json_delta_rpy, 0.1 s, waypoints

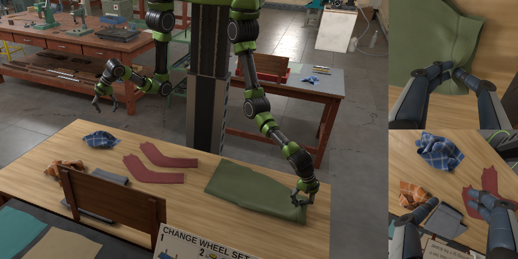R 406 -384 1068, 0 0 -100, -66 75 0, 56, tips 0 -37 146, 12 36 146, -12 36 147. L 450 648 845, 0 -12 -99, 3 99 -12, 0, tips 0 7 143, 12 -8 145, -12 -9 145. Base. Camera 1543 542 1832, -79 -30 -53, -37 93 3

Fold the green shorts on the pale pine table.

{"right": {"position": {"x": -0.1, "y": -0.4, "z": -0.2}, "rotation": {"roll": -0.1, "pitch": -0.1, "yaw": 0.0}, "grip": 0.45, "thumb": {"thumb_x": 0.0, "thumb_y": -0.7, "thumb_z": -0.5}, "index": {"index_x": 0.0, "index_y": 0.7, "index_z": -0.1}, "middle": {"middle_x": 0.0, "middle_y": 0.2, "middle_z": 0.1}}, "left": {"position": {"x": -0.7, "y": 8.0, "z": -8.5}, "rotation": {"roll": 0.9, "pitch": 0.0, "yaw": 0.0}, "thumb": {"thumb_x": 0.0, "thumb_y": -22.7, "thumb_z": -13.7}, "index": {"index_x": 0.0, "index_y": 19.6, "index_z": -10.0}, "middle": {"middle_x": 0.0, "middle_y": 19.3, "middle_z": -9.6}}, "base": {"forward": 0.0, "left": -0.1, "turn_left": 0.0}}
